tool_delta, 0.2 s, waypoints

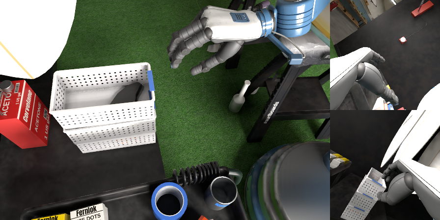R 65 473 418, -63 77 -11, -77 -64 -9, 53, tips 21 29 177, 34 104 178, 9 103 178, -14 57 93, -31 56 84. L 326 432 -125, -91 -14 40, 39 4 92, 136, tips 21 15 175, 30 -148 177, 6 -149 178, -18 -150 173, -40 -147 146. Camera 812, 2 86 51, 100 -2 0

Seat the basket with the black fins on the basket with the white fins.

R499498501501500500499t500501500i500500500m500500500r500500500l500500500 L499500501
